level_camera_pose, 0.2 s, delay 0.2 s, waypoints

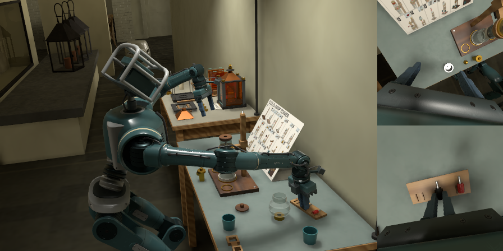R 403 871 1354, 15 99 7, 45 0 -89, 14. L 56 629 1884, 22 97 -12, -48 0 -88, 92. Base. Camera 897, -2 35 94, 100 7 0
R601718588515599507545500411014 L514657721522597488452500412092 B500500500

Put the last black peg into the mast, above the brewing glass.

R600717588515599507544500410000
